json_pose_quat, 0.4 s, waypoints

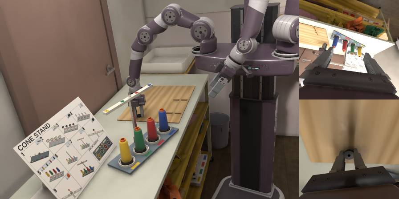R 164 -570 20, 0 1 -100, -44 90 1, 28. L 281 -63 295, 19 -57 -80, 95 31 1, 94. Base. Camera 1331 353 795, -74 -53 -42, -52 84 -13
{"right": {"position": [0.164, -0.570, 0.020], "rotation": [0.000, -0.225, 0.974, 0.003], "gripper": 0.028}, "left": {"position": [0.281, -0.063, 0.295], "rotation": [0.257, 0.557, 0.769, -0.182], "gripper": 0.094}, "base": [0.000, 0.000, 0.000]}

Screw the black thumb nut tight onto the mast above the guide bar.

{"right": {"position": [0.165, -0.571, 0.031], "rotation": [0.000, -0.225, 0.974, 0.002], "gripper": 0.023}}
